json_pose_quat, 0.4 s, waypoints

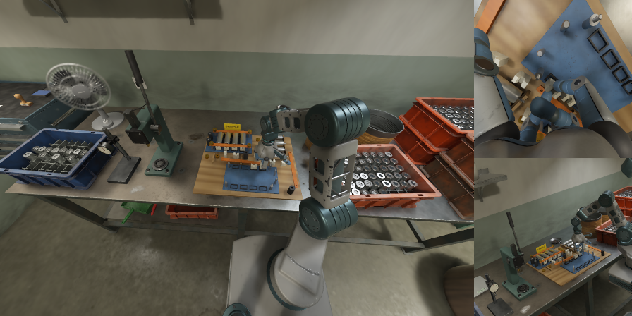R 528 71 889, 0 0 -100, 0 100 0, 84, tips 0 -126 136, 14 0 157, 0 -24 99, -14 0 157. Base. Head 4 50. Camera 17 169 1543, 64 5 -77, 8 -100 0
{"arm": {"position": [0.528, 0.071, 0.889], "rotation": [0.001, 0.000, -1.000, 0.002], "gripper": 0.084, "thumb": [0.000, -0.126, 0.136], "index": [0.014, 0.000, 0.157], "middle": [0.000, -0.024, 0.099], "ring": [-0.014, 0.000, 0.157]}, "base": [0.000, 0.000, 0.000], "head": [0.078, 0.880]}

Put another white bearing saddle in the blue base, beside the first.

{"arm": {"position": [0.528, 0.070, 0.887], "rotation": [-0.003, -0.001, -1.000, -0.003], "gripper": 0.083, "thumb": [0.000, -0.127, 0.135], "index": [0.000, 0.000, 0.149], "middle": [0.000, -0.023, 0.099], "ring": [0.000, 0.000, 0.149]}}
